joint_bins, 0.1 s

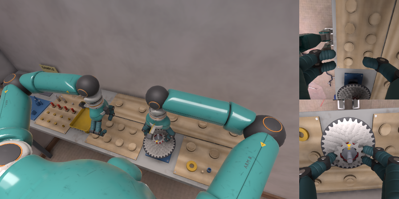R joints 86 44 -63 121 91 -94 3, 339 -50 121, -1 5 -100, 0 100 5, 50, tips 0 -34 146, 12 33 147, -12 32 146. L joints 80 66 -57 135 -83 96 86, 309 172 140, -1 2 -100, 100 -1 -1, 45, tips 0 32 130, 12 -30 131, -12 -31 131. Torso joints 481. Base. Camera 13 -206 749, 59 31 -74, 36 -93 -10

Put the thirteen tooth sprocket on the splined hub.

128 128 127 129 126 129 128 71 128 128 128 128 128 128 128 128 128 128 128 128 128 128 128 128 92 128 128 128 128 128 128 128 128 128 128 128 128 128
